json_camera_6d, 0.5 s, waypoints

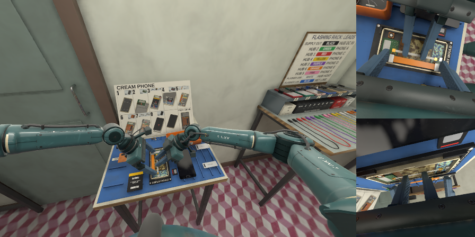R -88 187 526, -71 64 28, 20 57 -80, 25. L -109 182 513, 51 63 58, 20 57 -80, 102. Base. Camera 481, 0 -82 -58
{"right": {"position": [-0.088, 0.187, 0.526], "rotation": [0.673, 0.509, 0.537, 0.203, 0.571, -0.796], "gripper": 0.025}, "left": {"position": [-0.109, 0.182, 0.513], "rotation": [0.835, -0.527, -0.161, 0.204, 0.567, -0.798], "gripper": 0.102}, "base": [0.000, 0.000, 0.000]}

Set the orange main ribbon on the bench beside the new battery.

{"right": {"position": [-0.086, 0.191, 0.527], "rotation": [0.700, 0.488, 0.521, 0.204, 0.562, -0.801], "gripper": 0.025}, "left": {"position": [-0.117, 0.177, 0.506], "rotation": [0.835, -0.527, -0.160, 0.203, 0.564, -0.801], "gripper": 0.096}, "base": [0.000, 0.000, 0.000]}
